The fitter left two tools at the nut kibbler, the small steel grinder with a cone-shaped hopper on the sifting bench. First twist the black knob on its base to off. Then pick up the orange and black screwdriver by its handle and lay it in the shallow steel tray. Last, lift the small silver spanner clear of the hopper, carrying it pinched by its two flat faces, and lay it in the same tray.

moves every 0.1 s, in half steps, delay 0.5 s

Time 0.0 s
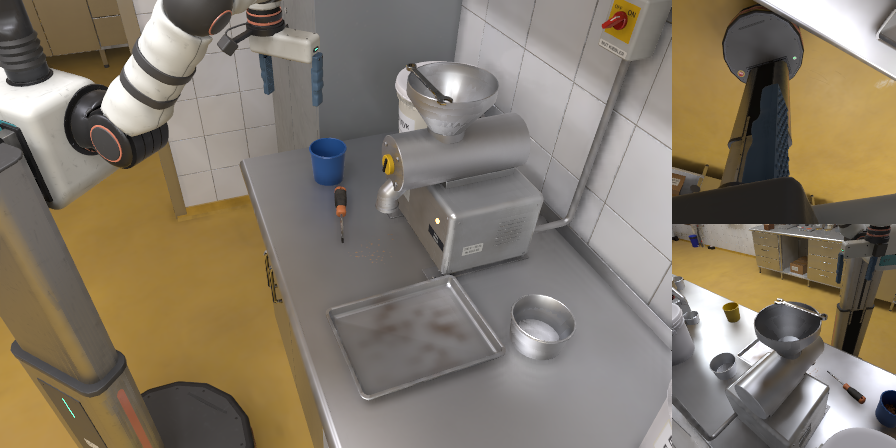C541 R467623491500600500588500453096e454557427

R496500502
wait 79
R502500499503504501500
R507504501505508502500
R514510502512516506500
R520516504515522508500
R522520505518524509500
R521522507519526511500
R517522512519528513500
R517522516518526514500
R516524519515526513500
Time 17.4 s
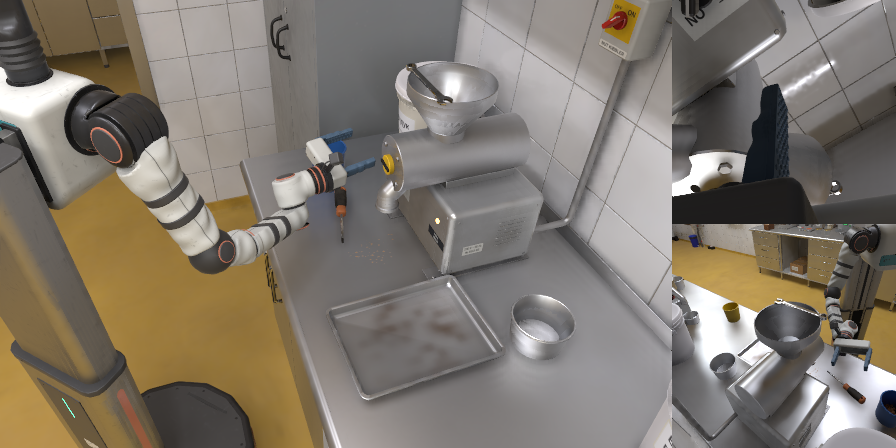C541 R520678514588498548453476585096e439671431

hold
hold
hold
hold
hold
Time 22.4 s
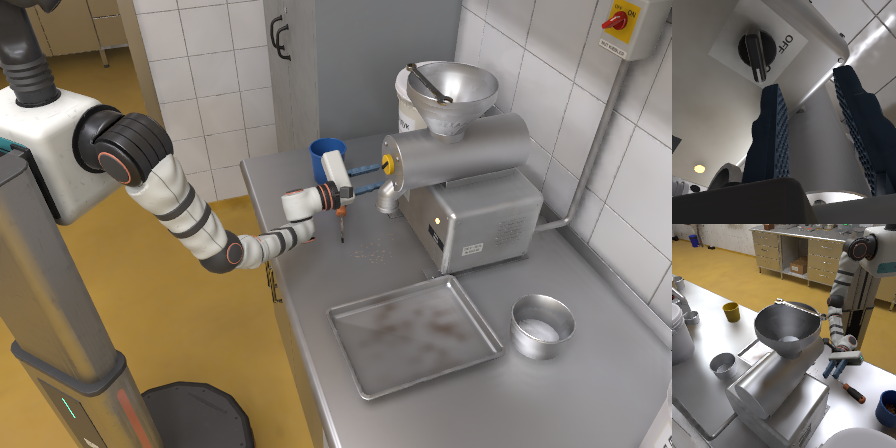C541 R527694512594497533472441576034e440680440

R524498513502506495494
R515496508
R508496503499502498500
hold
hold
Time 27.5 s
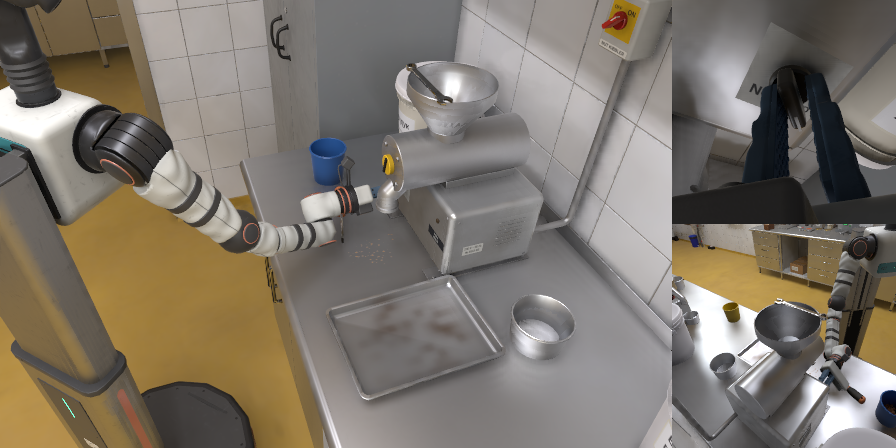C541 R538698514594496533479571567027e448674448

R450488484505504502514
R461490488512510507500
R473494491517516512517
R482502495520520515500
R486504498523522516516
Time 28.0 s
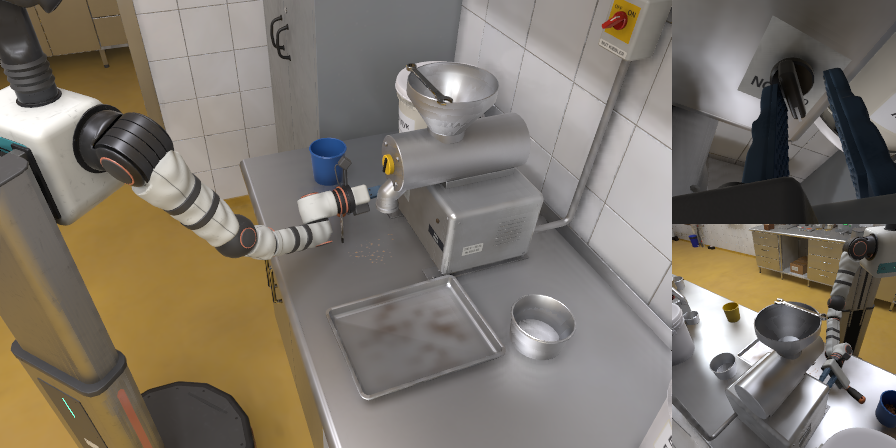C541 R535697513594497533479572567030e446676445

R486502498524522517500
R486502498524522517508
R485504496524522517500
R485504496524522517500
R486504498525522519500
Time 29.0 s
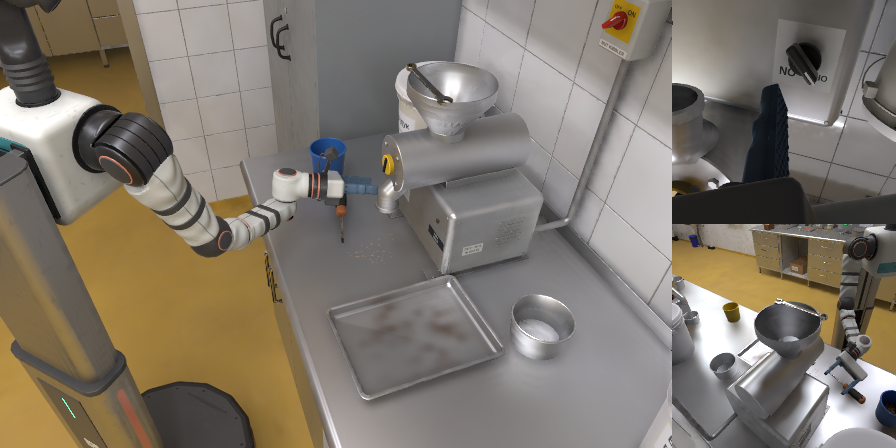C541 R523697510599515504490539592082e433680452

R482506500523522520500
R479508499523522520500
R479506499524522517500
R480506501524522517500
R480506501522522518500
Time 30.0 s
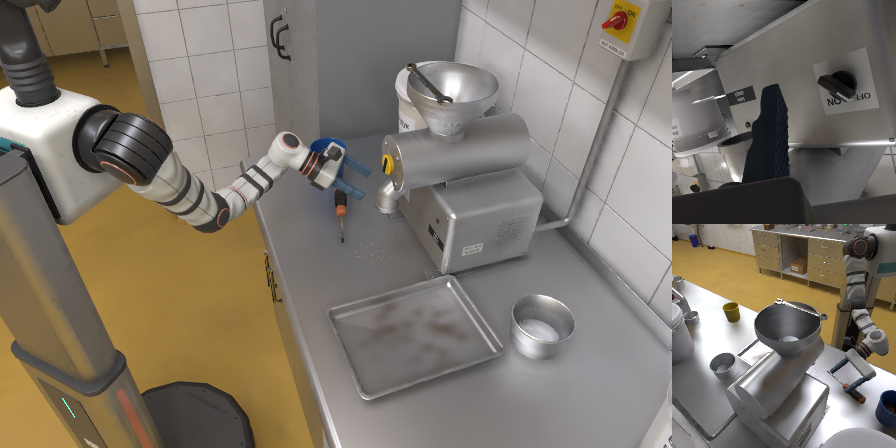C541 R514702509583553480525496597085e431676466

R479504503523522520500
R479504503523522520500
R478504504522522518500
R478504504522524518500
R478504504522524518500
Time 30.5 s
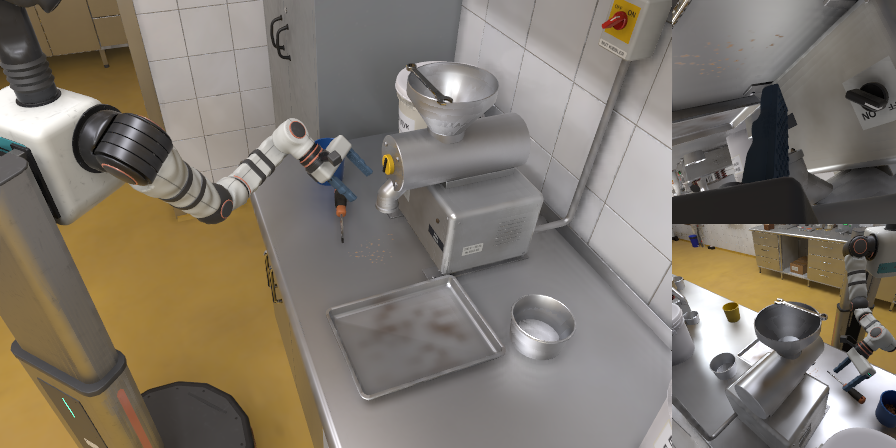C541 R509704510567571478547483587085e433673469

R478504506522522518500
R478504506520522519500
R478502506520522519500
R479502508522522518500
R479502508522522518500
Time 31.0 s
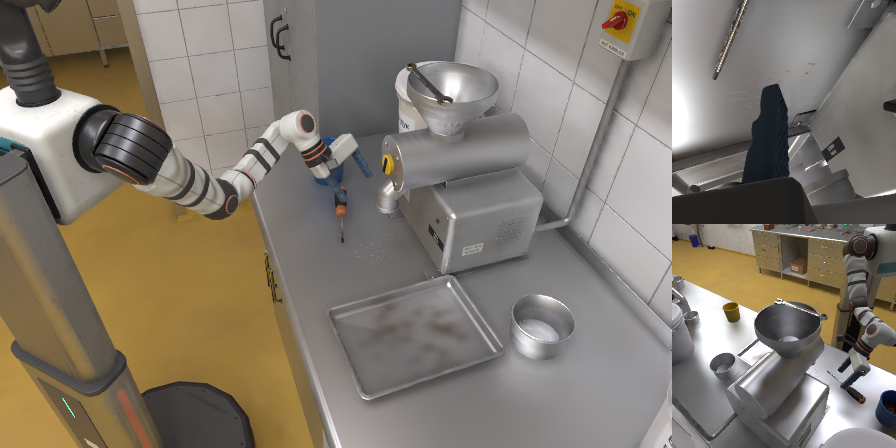C541 R504706511548586482568476569085e435671470

R479502508522524518500
R478502509523524520500
R478500509521522521500
R478500509520522519500
R478500510522524518500
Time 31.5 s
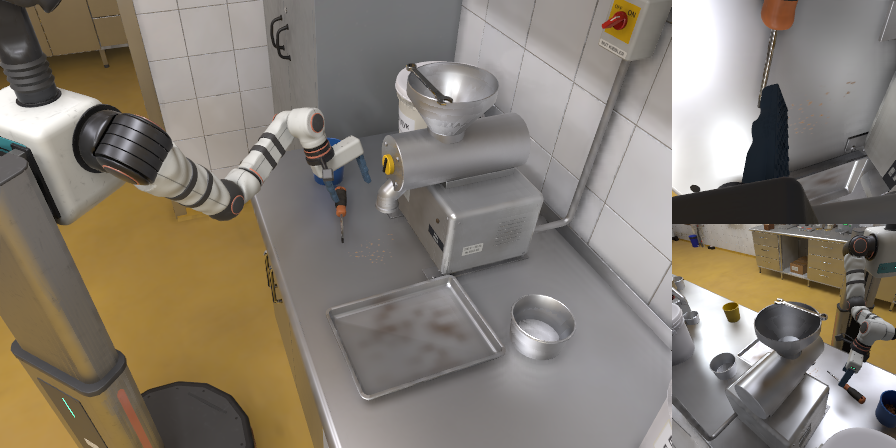C541 R499707513529595493585477547085e439671468

R480498510522522518500
R480498510520522519500
R484498508517518516500
R487498506511512510500
R493498503507506505500
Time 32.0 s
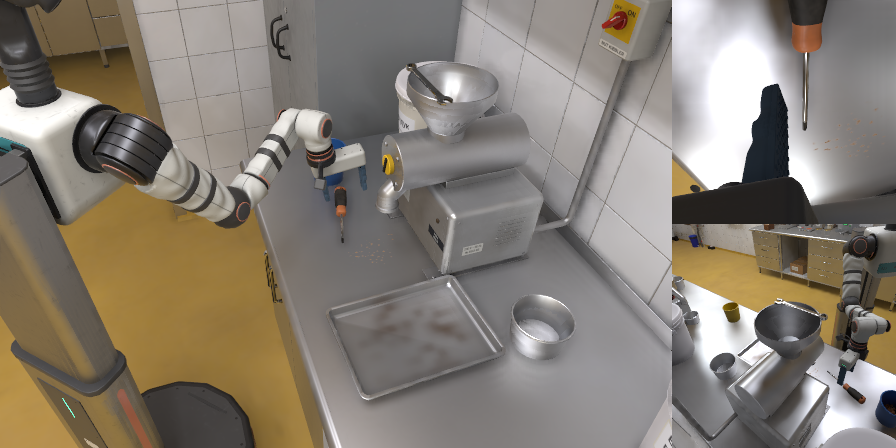C541 R493708516511599509596487523085e442672463

R496498500
hold
hold
R502506508500500500496
R507514519499502498484
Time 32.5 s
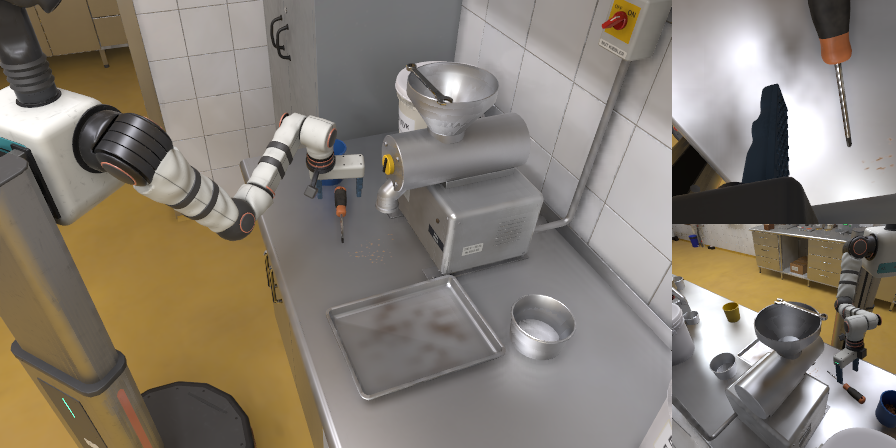C541 R489708518500597525600499503085e445674456

R514526533
R520538546499502498490
R521542543
R517542532501502497493
R513538514
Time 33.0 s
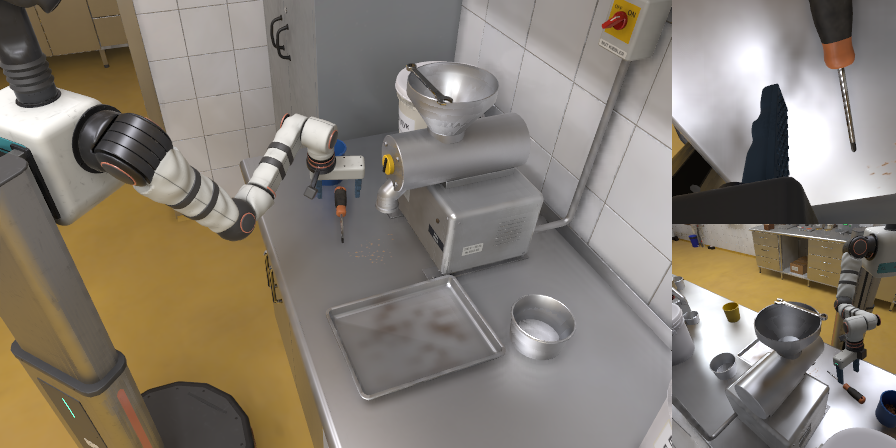C541 R489709520499597526600501502074e446674456

R510532502
R506522499
R502514499
hold
R497500499500500500497
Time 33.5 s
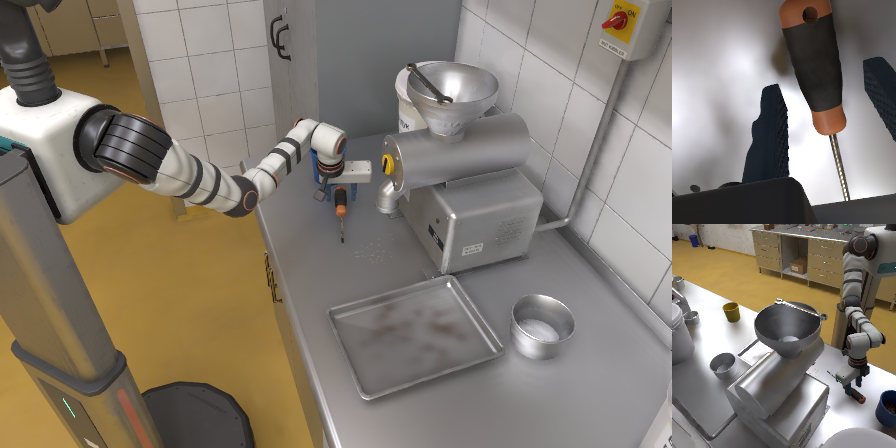C541 R495720529500597525600500501052e446668467

R497498499500500500497
R497498499500500500460
R497500499500500500460
R497500499500500500466
R497500499
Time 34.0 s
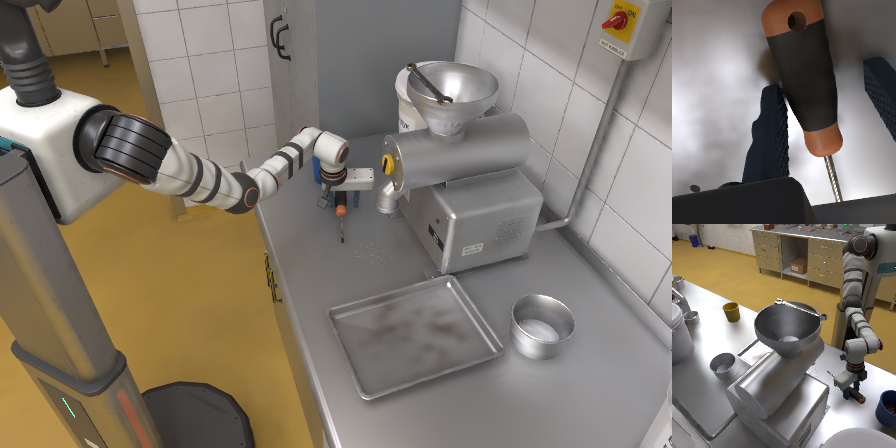C541 R496725529500597526600500501052e447667469

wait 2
R497494499
R497482499e500482500
R497464499e500464500
R497458499e500456500
R497464499e500464500
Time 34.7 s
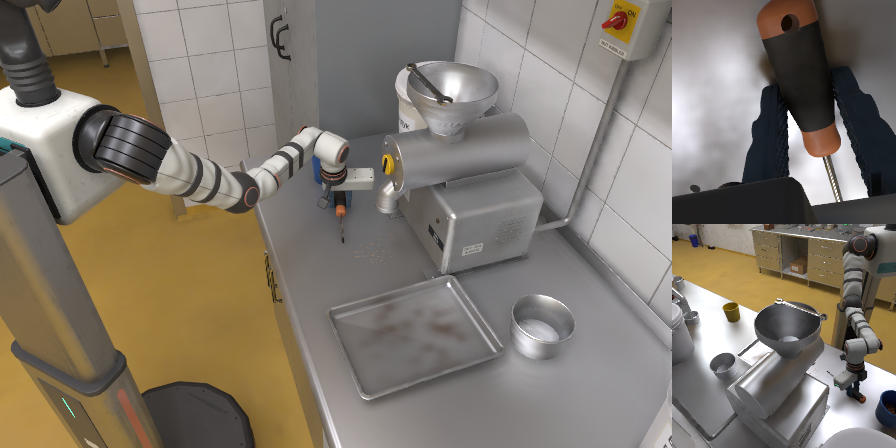C541 R496725529500597526600500501032e447667469

R497476499e500476500
hold
hold
hold
hold
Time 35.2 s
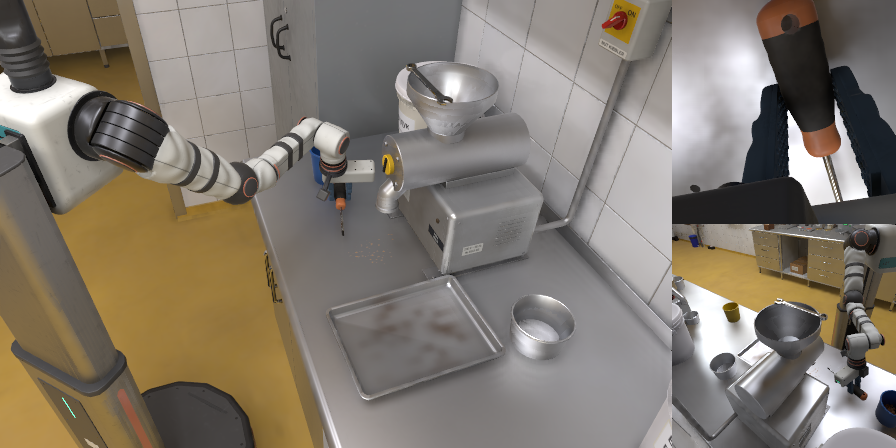C541 R496718529500597526600500501032e447661469

R493494490499506498500
R489492477501512497500
R480488459502520495500
R474486441502528495500
R474486428500532496500
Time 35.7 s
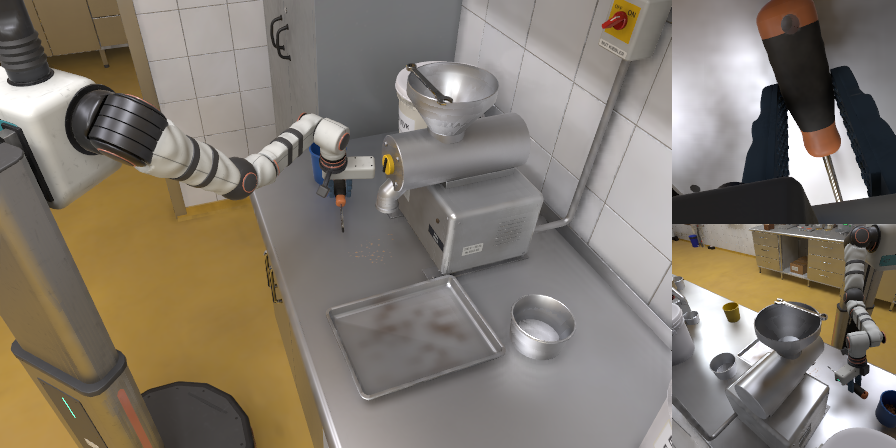C541 R496716529500597526600500501032e447658469

R478488422500532496500
R488492419500534496500
R499496416501534497500
R514498413500534500500
R531496412498534501500
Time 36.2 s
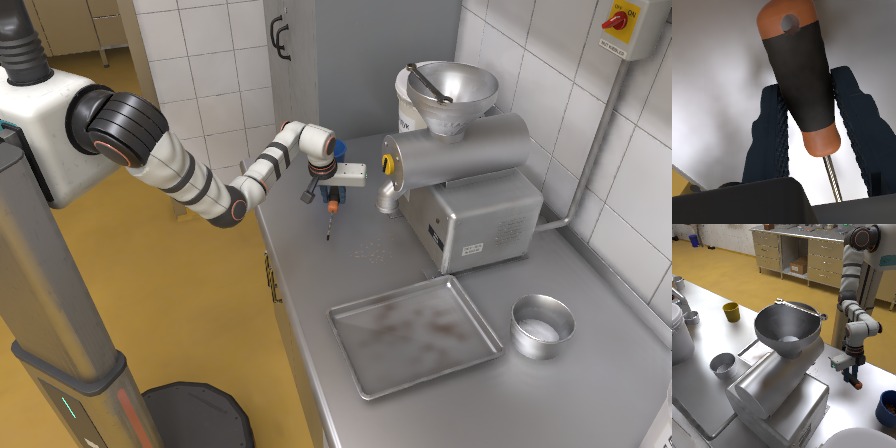C541 R492713519509596526598496482032e442666458

R548496415498532501500
R558496419498530501500
R565494424496530502500
R572490428496530502500
R573490431498528501500
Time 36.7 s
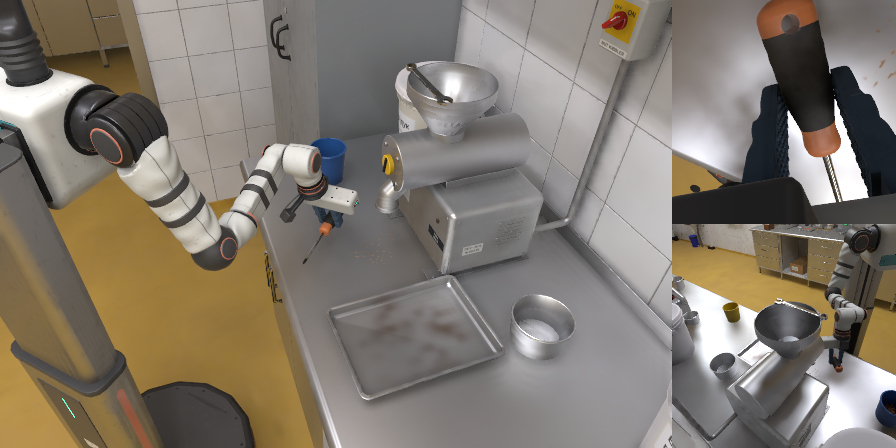C541 R492712496520595522587493451032e440671433

R574490433499526503500
R576488432499526503500
R576488432499528503500
R573494431501528502500
R569502431503528501500
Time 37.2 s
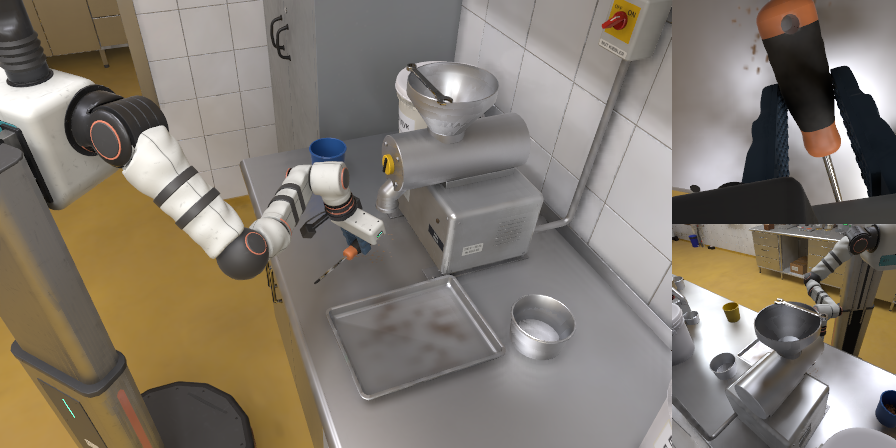C541 R510710474523596514569494428032e458653411

R564508431502526499500
R555514435502524499500
R537514453502518499500
R520510473500510500500
R506504486
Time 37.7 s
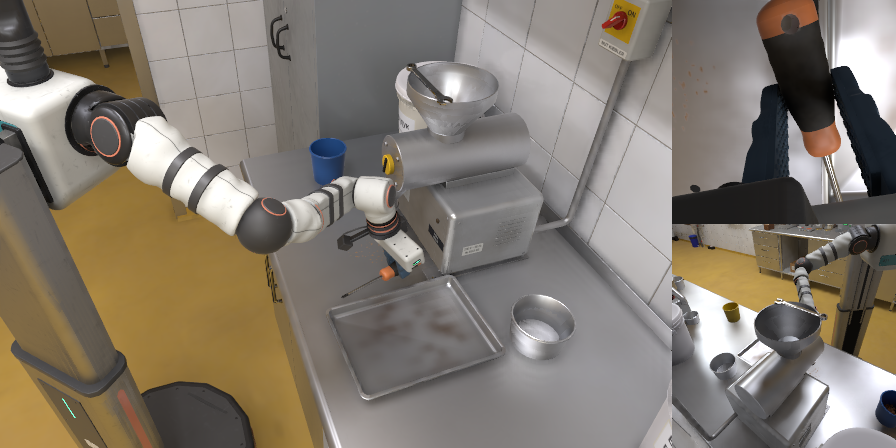C541 R531709455523597510548497412032e469634406

hold
hold
hold
hold
hold
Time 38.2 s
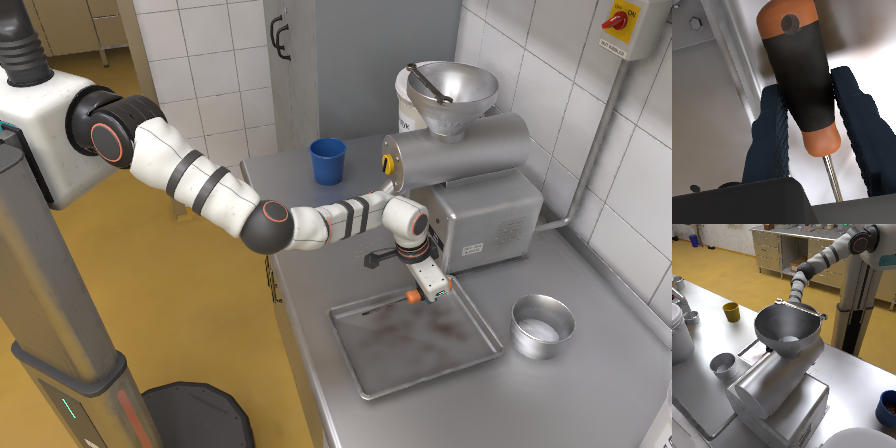C541 R543712442524597508533500405032e469639411

hold
R494498501
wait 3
R498508501
R498522501502502499500
R498538501
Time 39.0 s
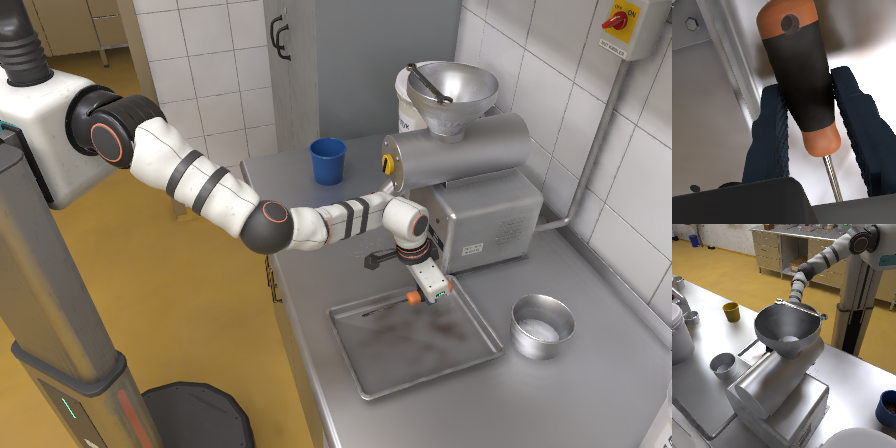C541 R543713442524597508533500406032e469639411

R498546501
R497536504
R495520503499500498516
R496506500
hold
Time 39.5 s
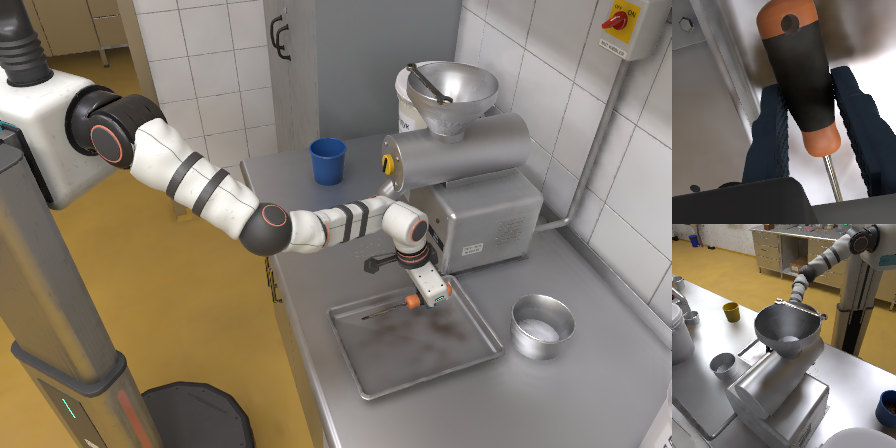C541 R543716441524597509532500405032e468642413

hold
R496498502
hold
hold
hold
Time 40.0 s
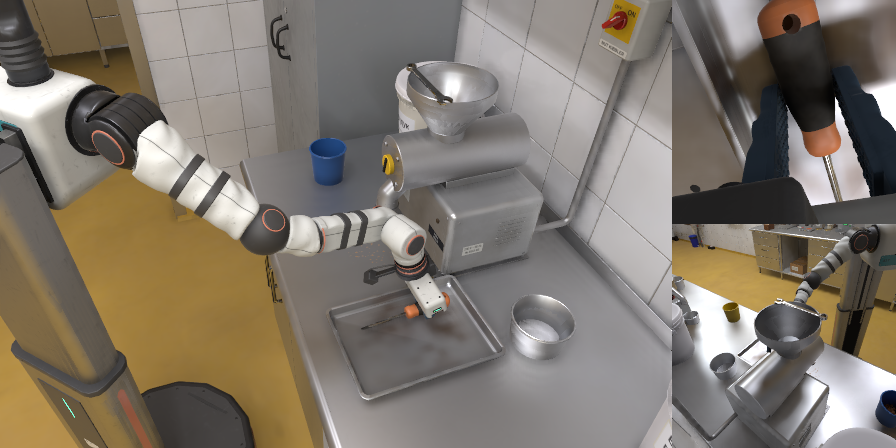C541 R543723442525597509532500405041e466648420

R497486499
R496470502
R496450506499498498500
R499430507496496497491
R506414513487490495500
R511402519480482494487
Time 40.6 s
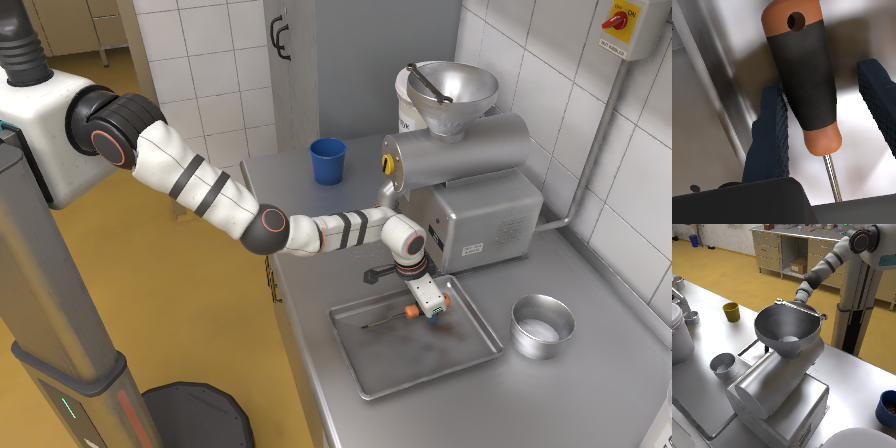C541 R543723442525597509532500405048e466649420

R515396522476478492500
R514396520475478490500
R508394521476478487500
R504394522475478485500
R496396524477478484500
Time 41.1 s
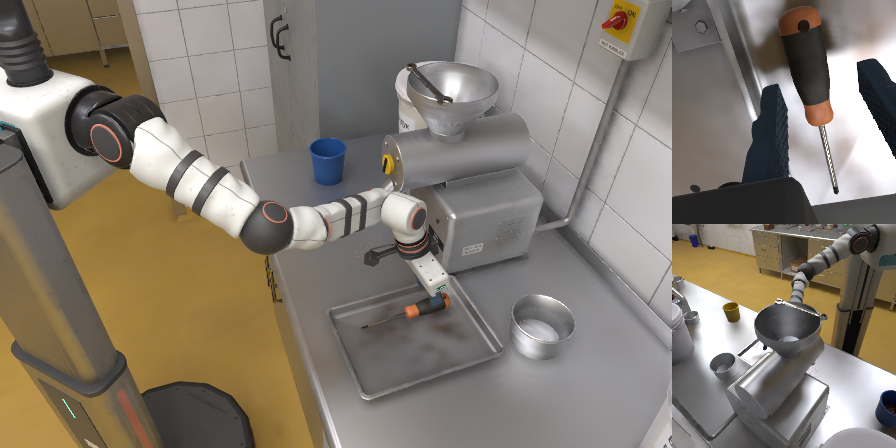C541 R544708444527596505536495407045e470639411

R490400529478478482500e512458497
R483406533478478482500e505474502
R478410537481478480500e505480502
R473416540482478477500e502492504
R470422539484478477500e499516507
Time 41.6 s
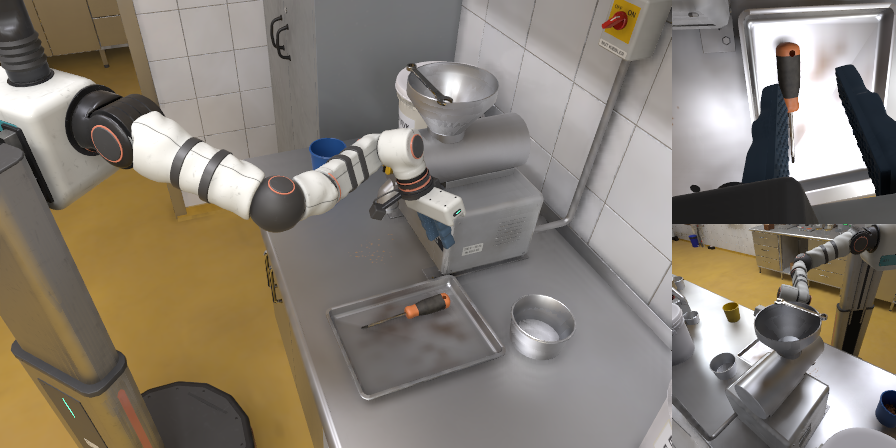C541 R548680450538592489552469420035e474628412

R474424537486476476500e498538514
R475426536488476475500e498528510
R475432536491476476500e500516509
R475436536489474477500e501516506
R475440536490472478500e498518510
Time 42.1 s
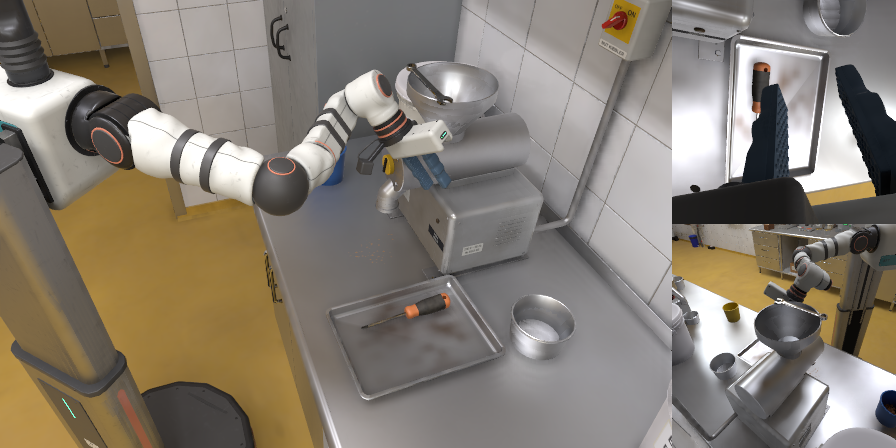C541 R543654459558580481558444441035e476620412

R475446536490472480500e496512506
R476452538490470483500e497510508
R474458539488468488500e499512512
R475462541487468491500e502518513
R475468541488466493500e498512514
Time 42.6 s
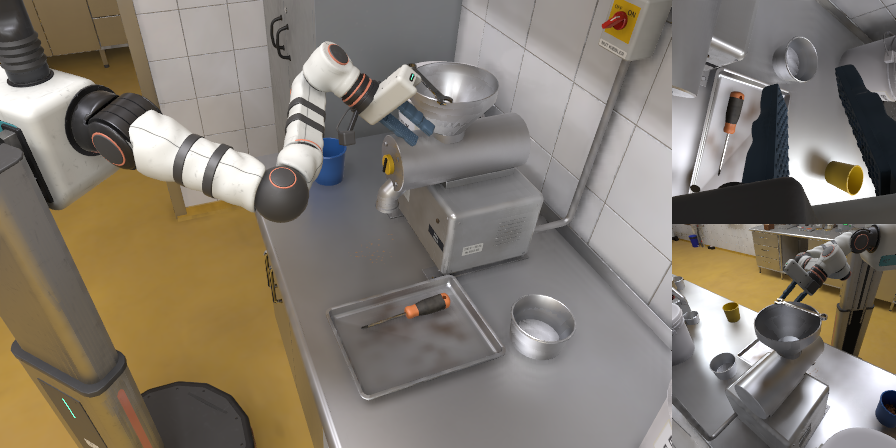C541 R536635469578562489554425462035e476626414

R478472542486466494500e502508513
R479476539485466496500e499504512
R479480539488468497500
R482482536488472497500
R486486527490478498500
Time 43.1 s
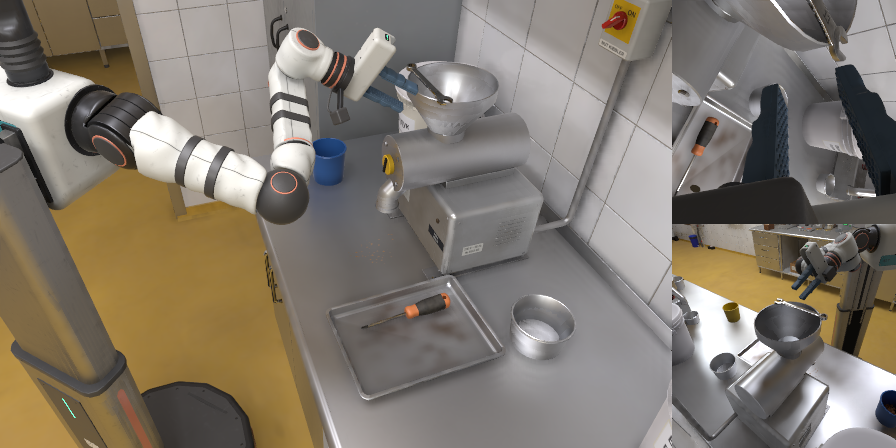C541 R530623479586550507551415486035e476629417

R491490518496486500500
R494494510498494501500
R496498506500498500500
hold
hold
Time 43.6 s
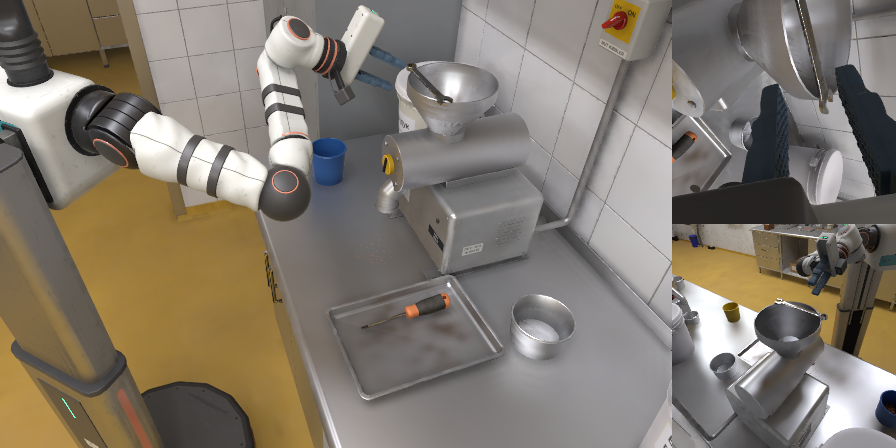C541 R525617488583549526547413514035e477628418

hold
hold
R508496503502500504497e500516513
R520494506506498508493e499520525
R534492510509496514500e504486500
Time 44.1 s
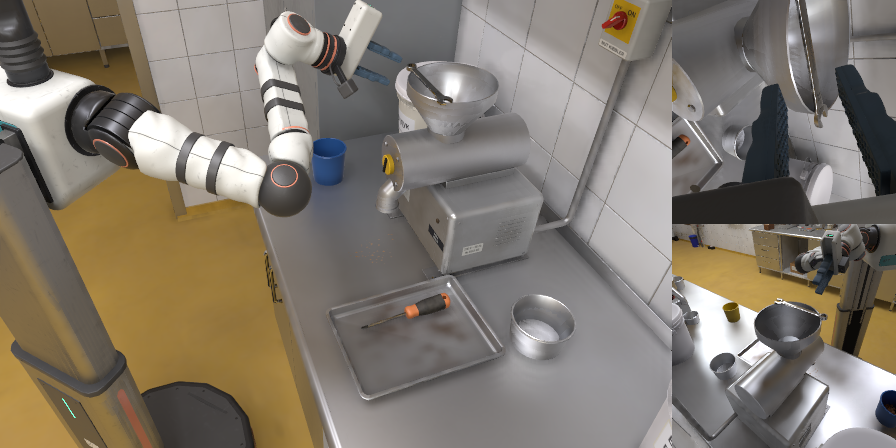C541 R524616490581550530546413519035e477625417

R542488509510496517500e505412455
R537482498508500516500
R526478490502502513500
R518488491495506509500
R514502498490508507500
R514516506485508505500
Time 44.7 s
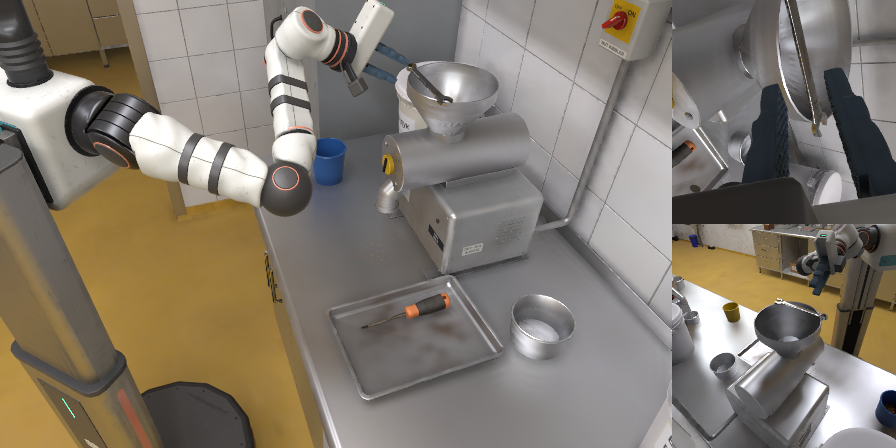C541 R529615491577554534552416517028e477626419

R511524510485506505500
R505522511488504503500
R499514507493502503500
hold
hold
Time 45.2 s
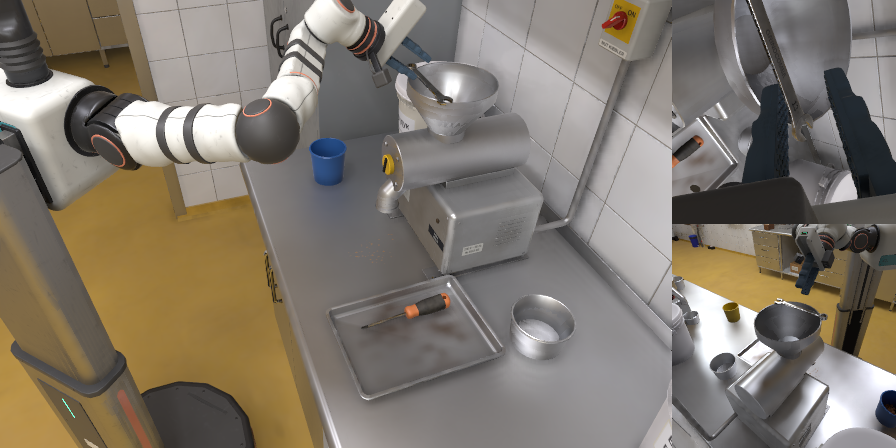C541 R537613489571563530562423515028e474592410

hold
hold
R506508504495500504500
R512516507495500509500
R515518508497500508500
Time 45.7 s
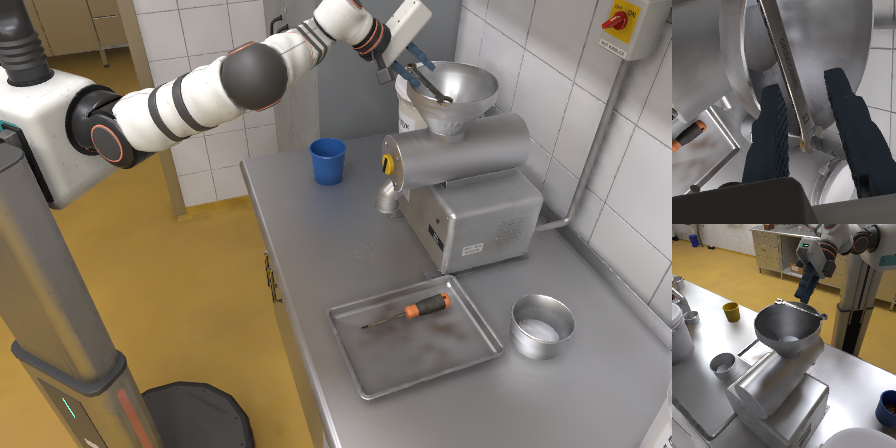C541 R539618491570568522565427520028e471579417

R514518506498500505500
R513518505
R512516503
R508510503
R504506503501500497500
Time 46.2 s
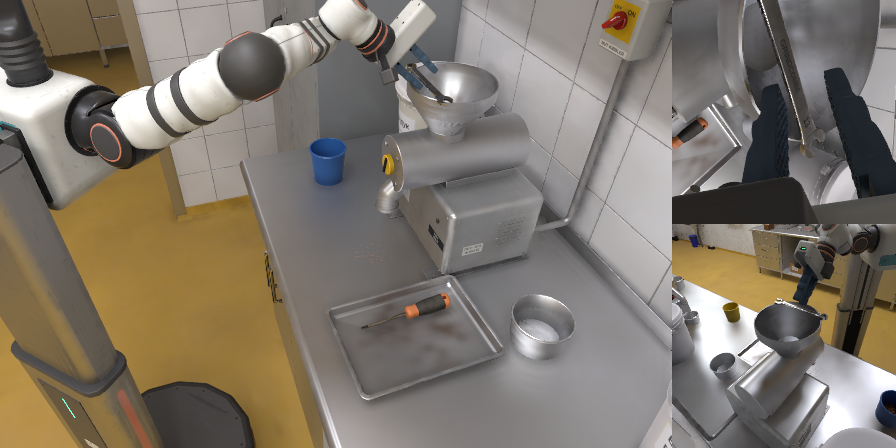C541 R541620492567571521568430521028e470576421

R503498501505500487500
R503492501508500474496
R503488501509500469500
R501488502511500468492
R501488502511500468500
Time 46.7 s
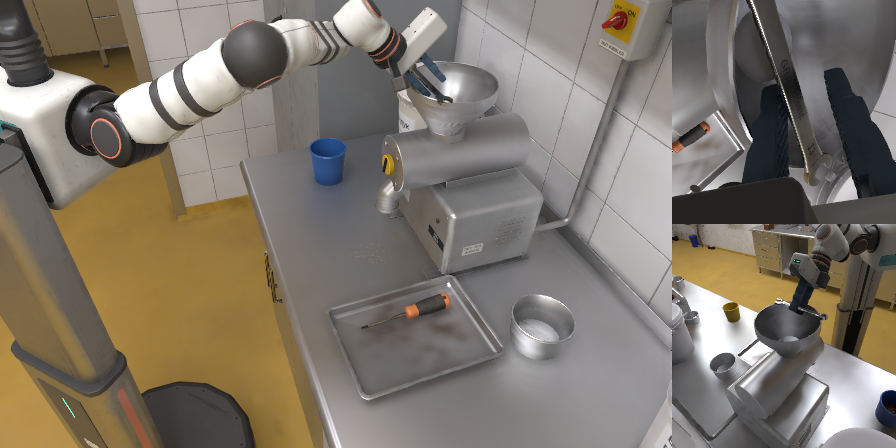C541 R545625493565573520570432522028e470575426

R501488502511500468500
R502488504509500469500
R499488503508500470500
R498492501507500481500
R498496501504500494500
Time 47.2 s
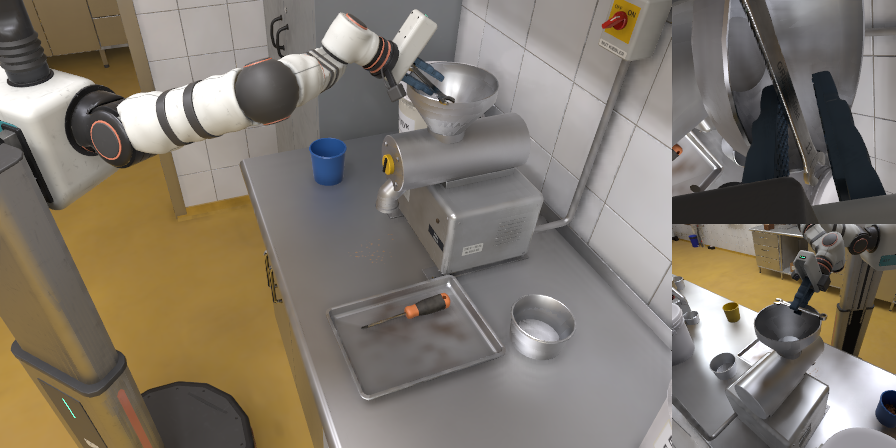C541 R547623493580556524553417517020e475587418

hold
R496498502500500500480
hold
hold
R497498499
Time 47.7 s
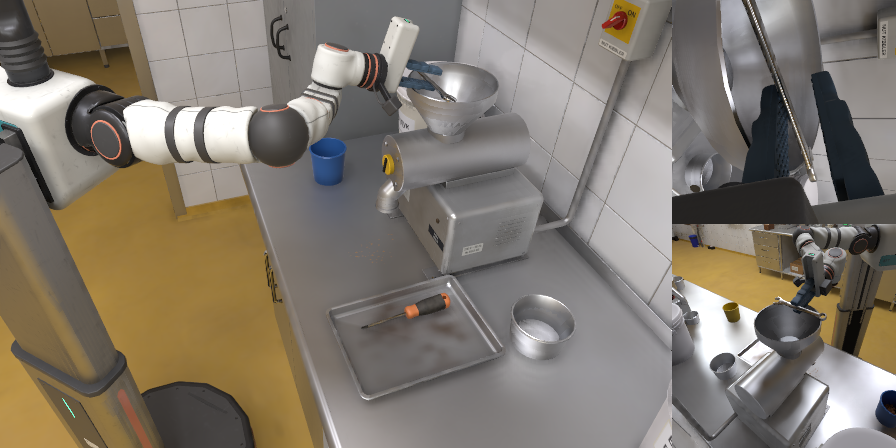C541 R547620494591531528530405510020e477600414

hold
hold
hold
hold
R496488500
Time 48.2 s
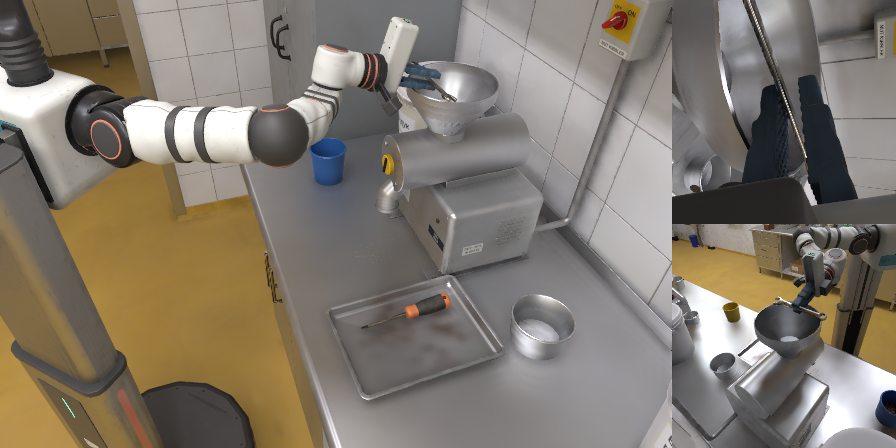C541 R547620494591531528529405509004e477599414

R497474499
R506462490500506500500
R518456478503512501500
R535460458506520504500
R551472440509530505500
R557482430509534505500
